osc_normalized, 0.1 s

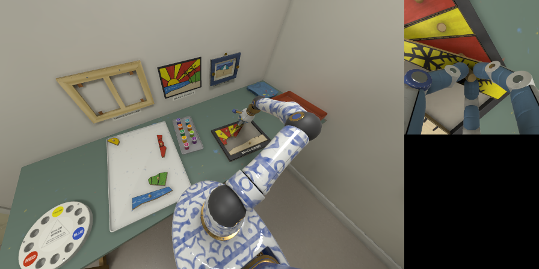R 475 -454 100, 37 -6 -92, 34 -92 20, 9, tips 0 -13 146, 10 5 147, -11 7 146. Base. Head -29 51. Camera 7 114 800, 55 -31 -78, -48 -87 0

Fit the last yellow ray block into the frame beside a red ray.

[-0.032, -0.094, -0.030, -0.002, 0.002, 0.022, 1.00, 0.000, 0.000, 0.000, 0.000, 0.000, 0.000, 0.000, 0.000, 0.000, 0.000, 0.000, 0.000, 0.000, 0.000]
